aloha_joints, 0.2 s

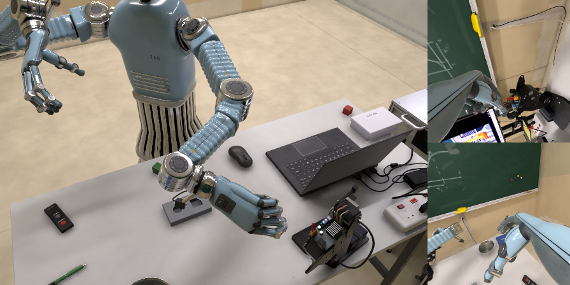R joints 77 59 -26 122 -105 73 -90, 511 12 453, -18 71 -68, 98 17 -7, 108, tips 16 23 126, 25 155 127, 7 155 127, -11 156 122, -28 156 103. L joints 72 58 -55 58 12 -108 25, 569 557 269, -76 48 -45, -56 -83 5, 11, tips 17 -64 127, 16 -113 127, 7 -70 81, -9 -63 72, -20 -60 63. Torso joints 327. Camera 1076 597 940, -69 -25 -68, -34 94 0
[1.265, 1.005, -0.968, 1.012, 0.211, -1.891, 0.440, 0.11, 0.017, -0.064, 0.127, 0.016, -0.113, 0.127, 0.007, -0.070, 0.081, -0.009, -0.063, 0.072, -0.020, -0.060, 0.063, 1.337, 1.034, -0.456, 2.123, -1.838, 1.266, -1.570, 1.00, 0.016, 0.023, 0.126, 0.025, 0.155, 0.127, 0.007, 0.155, 0.127, -0.011, 0.156, 0.122, -0.028, 0.156, 0.103, 0.327]

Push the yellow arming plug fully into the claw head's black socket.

[1.280, 1.009, -0.934, 1.038, 0.231, -1.916, 0.454, 0.09, 0.016, -0.065, 0.127, 0.016, -0.113, 0.128, 0.007, -0.069, 0.082, -0.009, -0.063, 0.071, -0.020, -0.060, 0.063, 1.337, 1.034, -0.457, 2.122, -1.839, 1.266, -1.570, 1.00, 0.016, 0.023, 0.126, 0.025, 0.155, 0.127, 0.007, 0.155, 0.127, -0.011, 0.156, 0.122, -0.028, 0.156, 0.103, 0.326]
